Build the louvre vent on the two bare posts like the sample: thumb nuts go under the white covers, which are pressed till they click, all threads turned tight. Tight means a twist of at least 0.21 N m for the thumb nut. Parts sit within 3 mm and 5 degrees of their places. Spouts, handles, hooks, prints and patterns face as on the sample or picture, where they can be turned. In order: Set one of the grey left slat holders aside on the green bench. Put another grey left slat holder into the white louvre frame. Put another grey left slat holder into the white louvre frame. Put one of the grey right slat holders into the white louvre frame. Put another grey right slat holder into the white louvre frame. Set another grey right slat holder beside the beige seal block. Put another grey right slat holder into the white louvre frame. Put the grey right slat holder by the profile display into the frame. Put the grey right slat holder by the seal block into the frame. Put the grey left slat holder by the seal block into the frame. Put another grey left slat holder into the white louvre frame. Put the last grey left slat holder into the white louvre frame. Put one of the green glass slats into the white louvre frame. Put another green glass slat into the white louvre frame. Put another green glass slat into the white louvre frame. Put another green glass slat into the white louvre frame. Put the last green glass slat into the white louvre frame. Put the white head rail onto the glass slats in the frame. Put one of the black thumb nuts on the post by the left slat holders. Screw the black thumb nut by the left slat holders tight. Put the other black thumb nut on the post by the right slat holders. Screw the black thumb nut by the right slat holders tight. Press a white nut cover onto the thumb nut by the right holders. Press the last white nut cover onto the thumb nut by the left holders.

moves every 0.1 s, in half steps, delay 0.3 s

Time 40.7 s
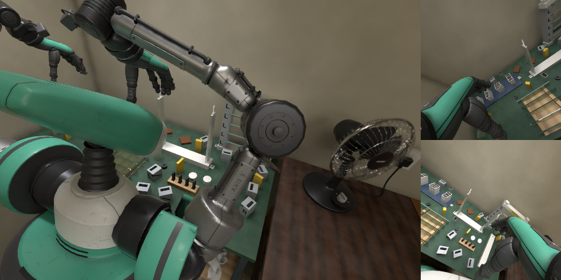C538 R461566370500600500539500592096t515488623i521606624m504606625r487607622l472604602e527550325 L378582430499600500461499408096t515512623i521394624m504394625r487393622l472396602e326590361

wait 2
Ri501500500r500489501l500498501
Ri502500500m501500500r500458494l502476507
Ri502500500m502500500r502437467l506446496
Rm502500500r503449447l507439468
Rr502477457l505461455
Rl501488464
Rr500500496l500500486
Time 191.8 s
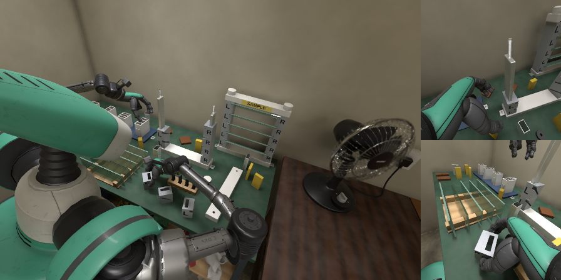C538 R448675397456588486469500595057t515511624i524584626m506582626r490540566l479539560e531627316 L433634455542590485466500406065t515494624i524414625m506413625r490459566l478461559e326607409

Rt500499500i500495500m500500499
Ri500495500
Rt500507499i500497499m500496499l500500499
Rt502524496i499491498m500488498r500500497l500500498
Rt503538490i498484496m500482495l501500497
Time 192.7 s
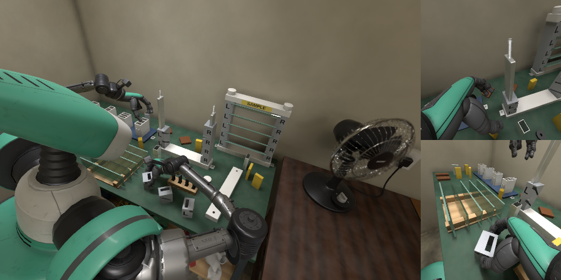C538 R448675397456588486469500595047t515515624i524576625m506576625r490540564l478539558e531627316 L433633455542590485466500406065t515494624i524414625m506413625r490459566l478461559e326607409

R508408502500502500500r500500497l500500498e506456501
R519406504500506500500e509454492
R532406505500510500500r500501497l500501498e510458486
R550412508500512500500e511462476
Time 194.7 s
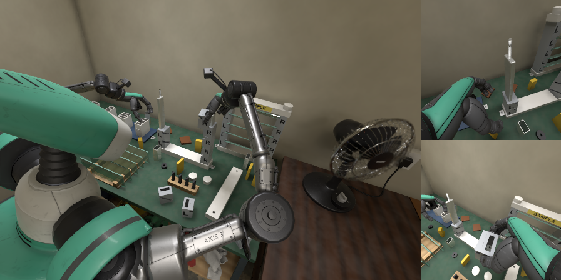C538 R506598413454588510522501598046t515516624i523576625m506576625r490542556l478542551e534595309 L433634455542590485466500406065t515494624i524414625m506413625r490459566l478461559e326607409

R554470539501514497500
R529484522502508499500
R509492506502504499500
R502498499
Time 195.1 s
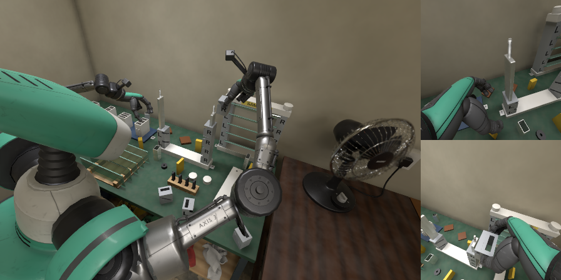C538 R523588423455588516536501593046t515516624i523576625m506576625r490542556l478542551e528588319 L433634455542590485466500406065t515494624i524414625m506413625r490459566l478461559e325607409

hold
R500500500
hold
R486496507
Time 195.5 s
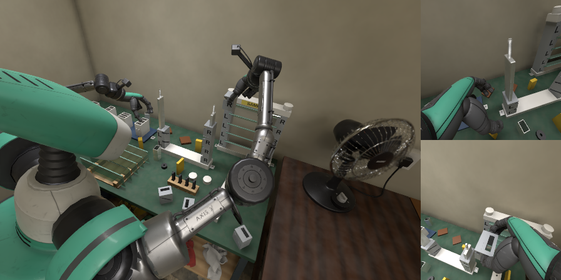C538 R526586426457588518540500592046t515516624i523576625m506576625r490542556l478542551e525586322 L433633455542590485466500406065t515494624i524414625m506413625r490459566l478461559e325607409

R457494519
R435494528
R425494532502498499500e483488521
R440506525e490494514
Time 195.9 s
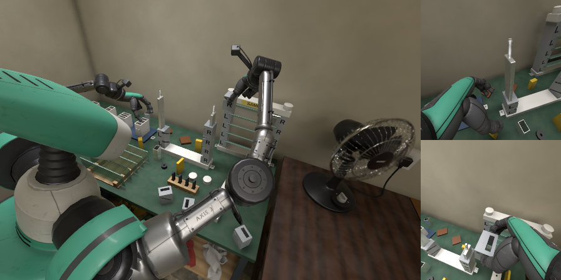C538 R526586427457588519540500592046t515516624i523576625m506576625r490542556l478542551e525586323 L433634455542590485466500406065t515494624i524414625m506413625r490459566l478461559e325607409

R470522513e502506499
R491538504
R500550500
R501546497t502539488i499480496r500501500
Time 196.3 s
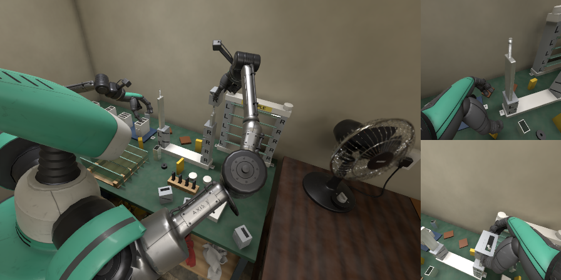C538 R512586433457588519539500592046t515516624i523576625m506576625r490542556l478542551e522585326 L433634456542590485466500406065t515494624i524414625m506413625r490459566l478461559e325607409

R499536498
R499526498
R500520500
R500516500
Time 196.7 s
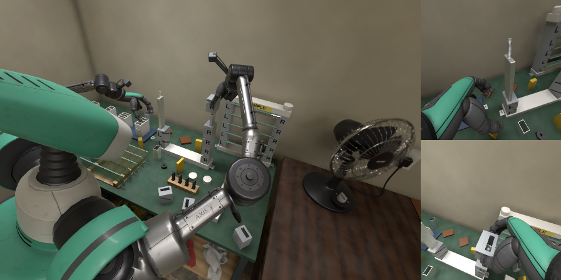C538 R511595434457588519539499592046t515516624i523576625m506576625r490542556l478542551e525589324 L433634455542590485466500406065t515494624i524414625m506413625r490459566l478461559e326607409

hold
hold
hold
R500522500
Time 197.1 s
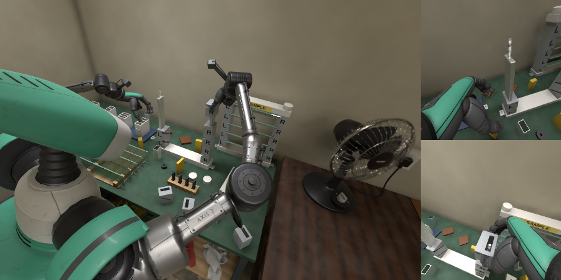C538 R511600433457588519539500592046t514516624i524576625m506576625r490543556l478542551e527592323 L433633455542590485466500406065t515494624i524414625m506413625r490459566l478461559e325607409

R500546500
R500550500
R500538500e508512490
R500526500
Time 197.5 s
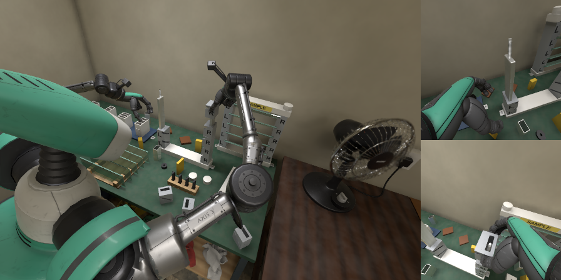C538 R511602433457588519539500592046t514516624i524576625m506576625r490543556l478542551e527593323 L433633455542590485466500406065t515494624i524414625m506413625r490459566l478461559e326607409

R500518500
hold
R500504500
hold
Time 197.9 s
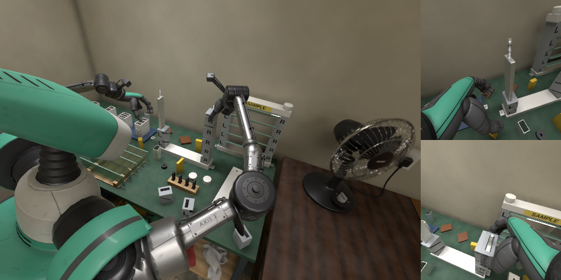C538 R511611433457588519539500592046t514515624i524576625m506576625r490543556l478542551e529596321 L433633455542590485466500406065t515494624i524414625m506413625r490459566l478461559e325607409

hold
R500500500
hold
Rt504540487m500479492
R500500500
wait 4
